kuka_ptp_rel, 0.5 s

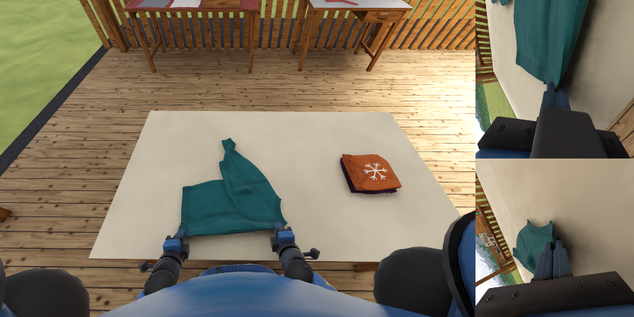R joints -42 -47 133 -40 -52 -33, 300 -167 25, 75 0 -66, -66 -1 -75, 6. L joints -24 -51 133 -29 -40 -50, 293 196 24, 75 1 -66, -66 -1 -75, 4. Torso joints 645. Base. Head -3 54. Camera 102 -4 761, 58 -3 -81, -5 -100 0

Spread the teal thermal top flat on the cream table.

R: PTP_REL {A1 -6.13, A2 -1.74, A3 1.44, A4 -0.41, A5 -4.59, A6 4.66}
R: GRIP(4.2)
L: PTP_REL {A1 -5.90, A2 -1.74, A3 1.32, A4 -2.57, A5 -4.14, A6 5.99}
L: GRIP(0.0)
